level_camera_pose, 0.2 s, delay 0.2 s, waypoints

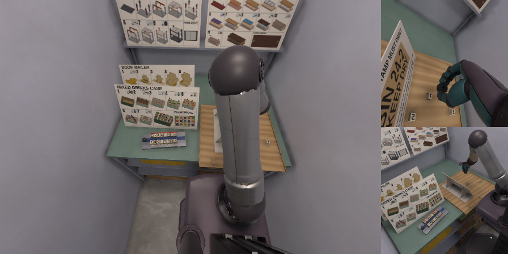R 328 627 486, 3 100 1, 45 -3 89, 20, tips 14 28 124, 23 62 125, 6 64 125, -10 43 56, -22 42 51. Base. Head 3 57. Camera 842, 0 84 54, 100 0 0
R582657372503600501545497589020t500500500i500500500m500500500r500500500l500500500 B500500500 E500500

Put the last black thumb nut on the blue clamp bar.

R564653370502600501522498598005t502520493i499491497m500490496l501499501
